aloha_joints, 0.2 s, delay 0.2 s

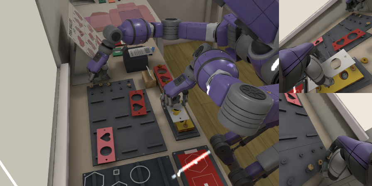R joints 115 48 -66 69 81 -64 -18, 695 -299 31, 7 -11 -99, 84 54 0, 8, tips 18 30 106, 18 64 108, 7 43 74, -10 40 66. L joints 147 25 -95 131 71 -91 107, 437 0 77, 0 0 -100, -100 0 0, 37, tips 16 -10 125, 15 -81 126, 6 -44 69, -10 -41 61. Torso joints 248. Base. Camera 666 669 717, -12 -77 -63, -98 21 -7
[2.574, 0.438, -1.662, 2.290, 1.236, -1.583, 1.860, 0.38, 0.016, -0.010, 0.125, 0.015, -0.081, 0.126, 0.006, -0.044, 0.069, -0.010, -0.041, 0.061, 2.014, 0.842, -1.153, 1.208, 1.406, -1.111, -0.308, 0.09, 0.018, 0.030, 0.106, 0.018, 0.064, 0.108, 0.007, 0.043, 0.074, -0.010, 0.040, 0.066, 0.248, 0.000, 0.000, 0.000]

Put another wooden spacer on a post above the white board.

[2.579, 0.416, -1.647, 2.351, 1.253, -1.627, 1.943, 0.22, 0.015, -0.014, 0.125, 0.015, -0.077, 0.125, 0.006, -0.044, 0.070, -0.010, -0.041, 0.061, 1.965, 0.841, -1.153, 1.209, 1.392, -1.064, -0.312, 0.08, 0.017, 0.030, 0.107, 0.017, 0.064, 0.108, 0.007, 0.043, 0.074, -0.010, 0.041, 0.066, 0.248, 0.000, 0.000, 0.000]
